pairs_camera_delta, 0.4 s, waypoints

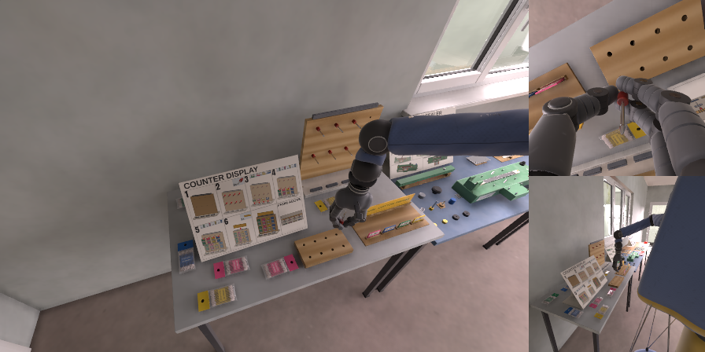R 280 165 840, 0 71 71, -99 -12 12, 0, tips 0 -9 176, 15 8 177, -15 7 178. Base. Camera 1596, 0 -71 -70

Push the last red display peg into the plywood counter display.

position x=-1 y=+0 z=+2 thumb thumb_x=+0 thumb_y=+1 thumb_z=+0 index index_x=+0 index_y=-1 index_z=+0 middle middle_x=+0 middle_y=-1 middle_z=+0 | base forward=+0 left=+0 turn_left=+0.0
